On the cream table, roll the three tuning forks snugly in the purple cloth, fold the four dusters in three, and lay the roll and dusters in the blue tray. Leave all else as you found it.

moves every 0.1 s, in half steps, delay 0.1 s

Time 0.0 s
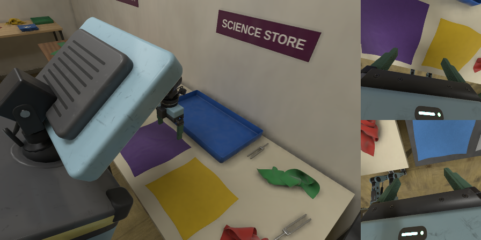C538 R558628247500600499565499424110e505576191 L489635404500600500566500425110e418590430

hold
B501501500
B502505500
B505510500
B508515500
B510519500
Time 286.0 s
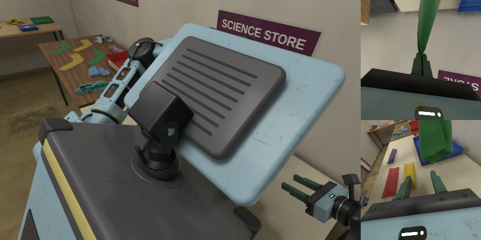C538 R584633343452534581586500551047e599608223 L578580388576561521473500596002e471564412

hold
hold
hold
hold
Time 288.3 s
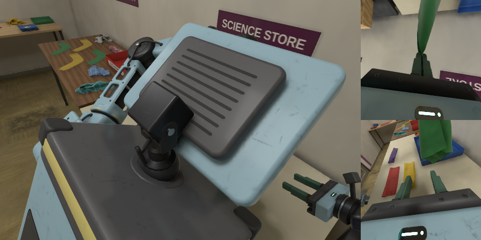C538 R584632343448535578583500556044e599608226 L577580385574565518477498597002e471563411

R507490502497482497500 L487500471502518516500
R505488502499480496500 L483502468501520519500
R505488502499478496500 L483500466502520521500
R506488504497478497500 L482500464504520522500
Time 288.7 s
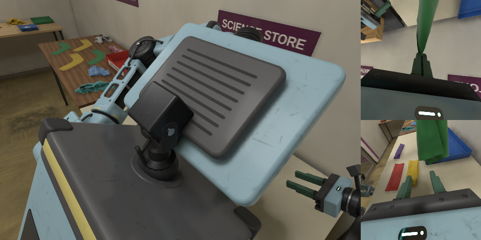C538 R585629344438537569574499567044e601608232 L574580379567574509491495599002e473562410

R508486503497476497500 L481500462504522522500
R508484503497474497500e508508548 L479500461502522523500e514486482
R506486504497476497500 L479500463502522523500
R506488504497476497497 L479500463502522523500
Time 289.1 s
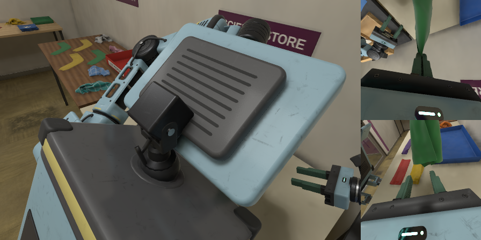C538 R587626344428540556561499580044e603609242 L569580371555584501508493599002e477559406

R508486503499476496497 L480500460502522523500
R506486504498476494500 L481500462502522521500
R506486504498476494500 L482500464502520521500e533508481
R506486504497478497500 L481500467502520521500e533510481
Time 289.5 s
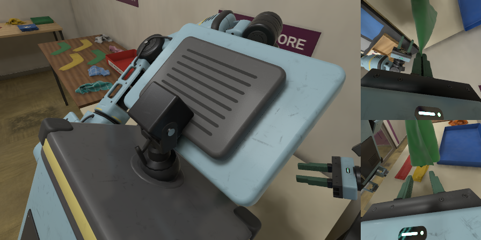C538 R589623345420544542545498589041e603606253 L565580362540591495526494597002e483559401

R506488504497480497500 L483500468503518518500
R505490502497480497500 L486500469502516516500
R503490501499482496500 L487498473501516515500
R503492501499486498500 L487500477501514515500
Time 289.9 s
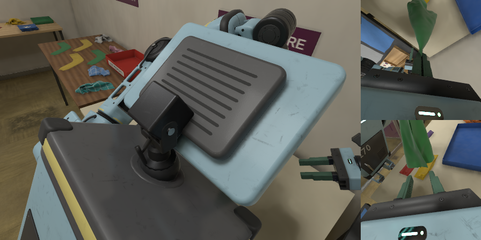C538 R590621345416546528531499595041e602604263 L562580356527596492539497592002e488559397

R503494503497488499500 L488500481502512512500
R503496503499490498500 L492500486501508508500
R501498502 L497500493500504504500
R502498499
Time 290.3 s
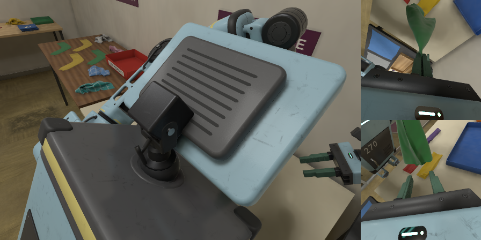C538 R591620346414547521523500597041e602603267 L560580352519598491546500589002e490559394

hold
hold
hold
hold
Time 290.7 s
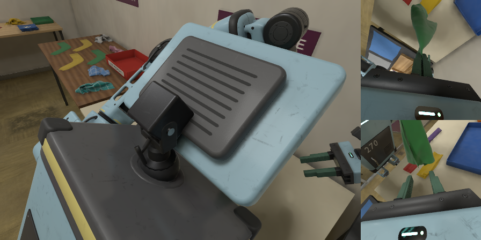C538 R591619346414547521523499597041e602603267 L560580352518598491546500589002e491559394

hold
hold
hold
hold
